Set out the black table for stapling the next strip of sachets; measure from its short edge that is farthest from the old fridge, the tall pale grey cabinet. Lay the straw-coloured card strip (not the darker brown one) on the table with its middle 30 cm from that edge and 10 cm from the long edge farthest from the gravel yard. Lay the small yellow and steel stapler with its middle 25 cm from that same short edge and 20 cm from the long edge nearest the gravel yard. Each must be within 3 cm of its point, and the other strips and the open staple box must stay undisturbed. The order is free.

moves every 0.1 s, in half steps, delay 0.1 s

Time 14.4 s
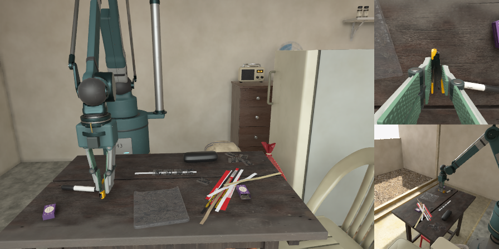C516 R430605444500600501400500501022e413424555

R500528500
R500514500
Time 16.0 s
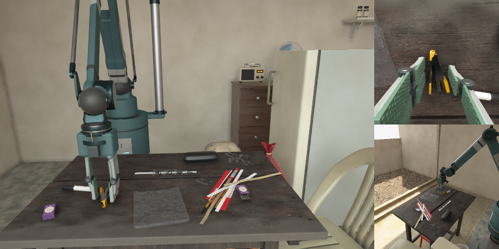C516 R430609443500600500400500501051e413426553

R533430508500502500472
R549448514500512500500
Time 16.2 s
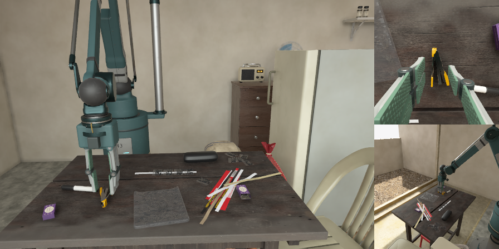C516 R432601443500600500400500501051e413423558

R563476514500522500500
R583492519500526500500
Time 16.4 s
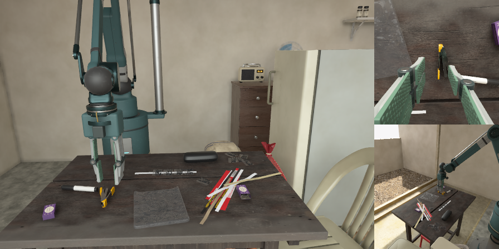C516 R437595445500600500400500506051e415420562

R594498521499528498500
R599500523499528498500
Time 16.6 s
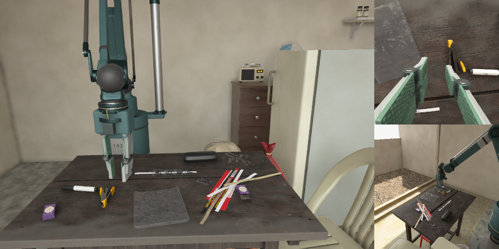C516 R446594447499600500401499516028e418420564

R598500524501526497500
R598500524501526497500
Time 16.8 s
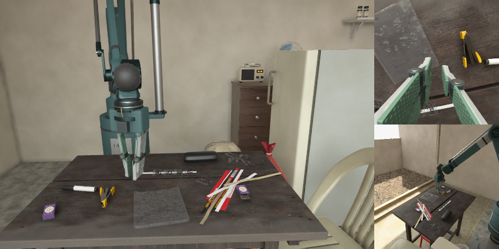C516 R457594450499600500404499527023e423420565

R598500524501526497500
R599500523501526497500
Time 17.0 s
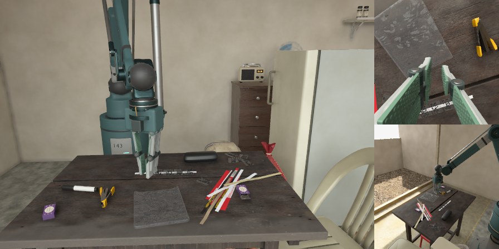C516 R468594452499600500407499537023e427420566

R598502524501526497500
R598502524501526497500
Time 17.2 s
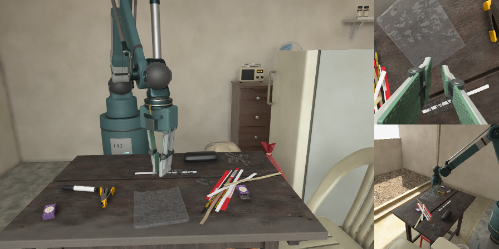C516 R479593455498600500411499546023e432421566

R598500524501528497500
R599500523501528494500
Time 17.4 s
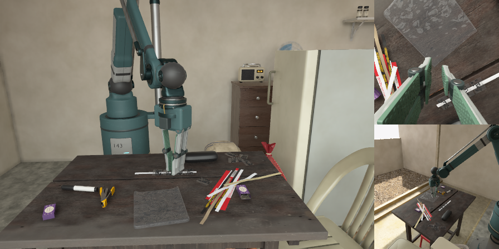C516 R490594457498600500416499555023e436422567

R599500523501526494500
R599500523501526497500
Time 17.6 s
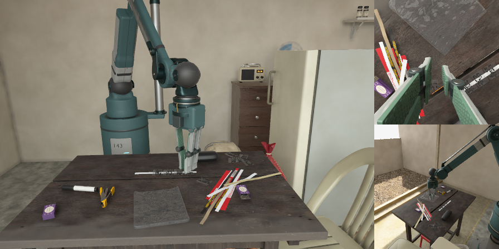C516 R501594460499600500423499564023e441423567

R598502524501526497500
R597502522500526496500
